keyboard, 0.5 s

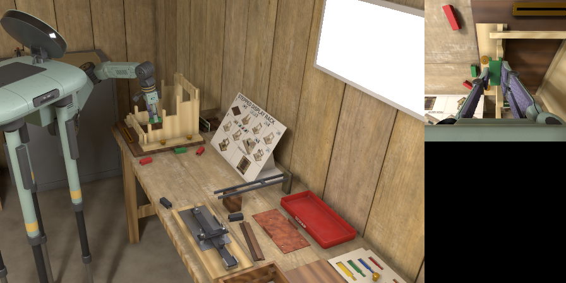R -247 886 1831, 14 99 6, -42 1 91, 21. Base. Camera 1051, 2 48 88, 100 -4 0

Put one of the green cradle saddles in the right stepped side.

> a3 w8 x8
